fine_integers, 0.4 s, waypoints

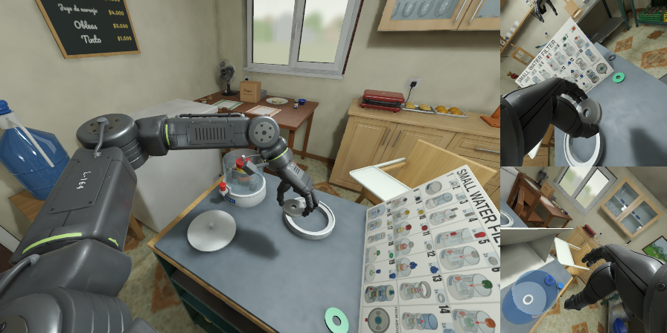R 410 -431 333, 30 8 -95, 92 24 31, 72, tips 13 -3 105, 20 81 105, 5 82 105, -9 34 56, -18 32 50. L 456 107 211, 0 -1 -100, -5 100 -1, 46, tips 13 -10 104, 20 -68 105, 5 -69 105, -9 -36 47, -18 -35 43. Base. Head 30 35. Camera 129 43 558, 71 41 -58, 50 -87 0
41043,-43100,33257,17943,23107,3708,7163,1255,-272,10461,1964,8125,10516,533,8176,10503,-856,3355,5559,-1811,3247,5022,45563,10663,21108,750,-31396,121,4611,1299,-970,10432,2017,-6794,10510,526,-6888,10498,-885,-3570,4717,-1824,-3471,4279,0,0,0,5203,6180

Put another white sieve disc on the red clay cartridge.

41075,-43100,33259,17937,23099,3675,7176,1247,-270,10459,1959,8123,10518,529,8193,10503,-858,3359,5554,-1775,3295,4991,54850,24300,24815,6333,-30760,-64,3123,1390,-2824,10139,1911,-5878,10405,528,-5855,10306,-904,-3587,4697,-1787,-3473,4271,-3,2,-1,5186,6186
